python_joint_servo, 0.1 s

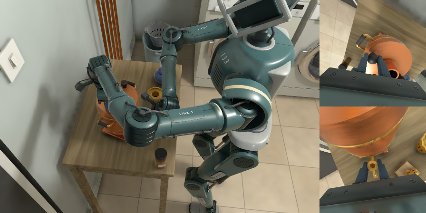R joints 78 -15 -107 87 -131 90 117, 391 137 109, 54 -8 -84, -15 -99 0, 27. L joints 103 37 -105 88 101 -84 -110, 514 184 245, 0 0 -100, 35 -94 0, 27. Torso joints 443. Base. Camera 160 772 1074, 15 -60 -79, -96 -26 2
right.servo_j([1.359, -0.258, -1.868, 1.525, -2.290, 1.579, 2.050])
right.gripper.move(0.027)
left.servo_j([1.797, 0.638, -1.824, 1.531, 1.760, -1.462, -1.921])
left.gripper.move(0.027)
torso.move(0.443)
base.move(0.000, 0.000, 0.000)

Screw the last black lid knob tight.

right.gripper.move(0.023)
left.servo_j([1.784, 0.639, -1.819, 1.530, 1.750, -1.460, -2.409])
left.gripper.move(0.024)
